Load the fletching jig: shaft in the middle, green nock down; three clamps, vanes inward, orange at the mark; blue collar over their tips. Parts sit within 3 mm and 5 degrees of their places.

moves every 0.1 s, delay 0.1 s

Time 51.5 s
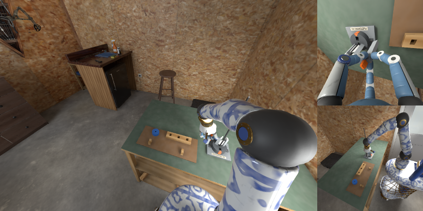C540 R579646350539592507442519579011t500486646i510505644m486507645e547541280

R515498492500481500500t499510495i495496497m509490494
R515498492501480499500t499511495i494495497m510489494
R514498492501480499500t499510495i496497497m509490494
R514498492500481500500t499511495i495496497m510489494
R515498492500481500500t499511495m510489493
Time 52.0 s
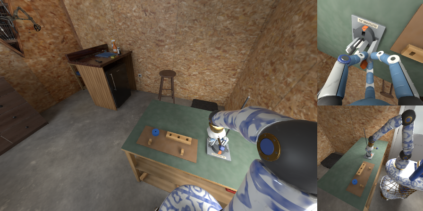C540 R586645347534592521417519553010t500486646i509505644m487507646e549538271

R515498492500480500500t499511495
R515498493500480499500t499510495
R515499492500480499500
R515498492500480500500
R515498492500480500500
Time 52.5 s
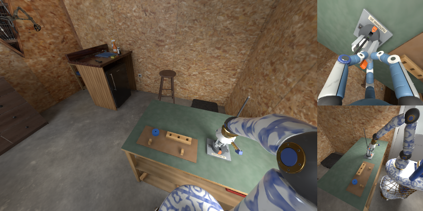C540 R593645343525592531404519521010t500486646i509505644m487507646e552537265

R515499493500480500500
R514500495500481499500
R512503498500485499500
R510507502500489500500
R506508505500494500500t499509496i498498499m508490494
